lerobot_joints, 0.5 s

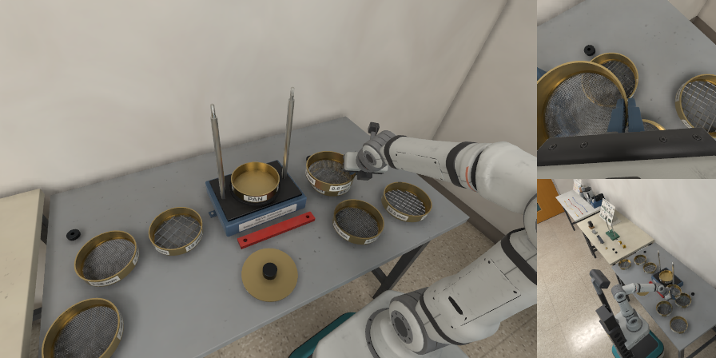R joints 16 -10 131 -24 29 38, 451 -156 905, 45 -33 -83, -59 -81 0, 5. Torso joints 278. Base. Camera 68 422 1489, 59 -40 -70, -53 -85 3
{"j1.pos": 15.9, "j2.pos": -10.4, "j3.pos": 131.5, "j4.pos": -23.9, "j5.pos": 28.6, "j6.pos": 38.4, "grip.pos": 4, "t1.pos": 278.2, "forward.pos": 0.0, "left.pos": 0.0, "turn_left.pos": 0.0}

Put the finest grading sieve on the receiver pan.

{"j1.pos": -7.1, "j2.pos": -11.9, "j3.pos": 129.9, "j4.pos": -34.0, "j5.pos": 39.9, "j6.pos": 63.5, "grip.pos": 0, "t1.pos": 278.3, "forward.pos": 0.0, "left.pos": 0.0, "turn_left.pos": 0.0}
